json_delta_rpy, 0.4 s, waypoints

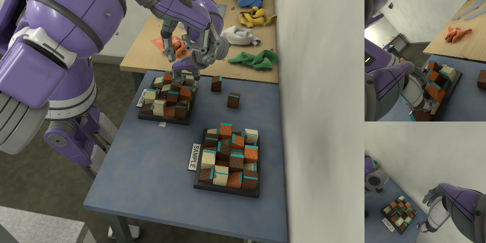R 335 -300 410, 1 0 -100, 100 0 1, 51, tips 15 14 124, 24 80 126, 6 80 125, -10 40 66. L 349 -3 102, -1 0 -100, 75 -66 -1, 51, tips 15 -14 125, 24 -80 125, 7 -79 126, -10 -40 66. Base. Camera 298 -804 730, 3 70 -71, 100 -5 -1

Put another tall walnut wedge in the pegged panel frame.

{"right": {"position": {"x": -0.3, "y": 0.3, "z": -0.7}, "rotation": {"roll": 0.1, "pitch": 0.0, "yaw": 0.0}, "index": {"index_x": 0.0, "index_y": 0.4, "index_z": 0.0}, "ring": {"ring_x": -0.1, "ring_y": 0.0, "ring_z": -0.7}}, "left": {"position": {"x": 42.9, "y": -1.5, "z": 0.0}, "rotation": {"roll": 0.0, "pitch": -0.7, "yaw": -39.3}, "thumb": {"thumb_x": 0.0, "thumb_y": 0.1, "thumb_z": 0.0}, "index": {"index_x": 0.0, "index_y": -0.3, "index_z": 0.0}, "middle": {"middle_x": 0.0, "middle_y": -0.1, "middle_z": 0.0}, "ring": {"ring_x": 0.0, "ring_y": 0.0, "ring_z": 0.1}}, "base": {"forward": -0.6, "left": -0.3, "turn_left": 0.0}}
